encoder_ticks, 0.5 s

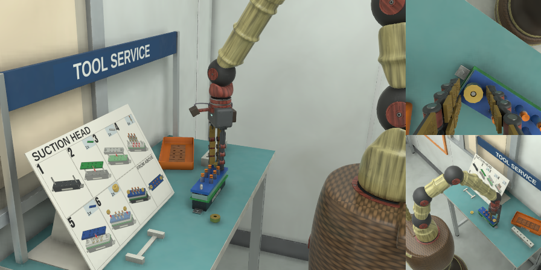R joints 15 14 38 95 0 33 122, 532 -135 85, 0 0 -100, -67 74 0, 38. Torso joints 251. Base. Camera 45 985 605, 41 -85 -34, -90 -44 3
2221,2205,2476,3130,2051,2429,3441,38,251,0,0,2048

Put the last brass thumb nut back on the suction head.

2200,2151,2462,3164,2049,2463,3337,38,251,0,0,2048
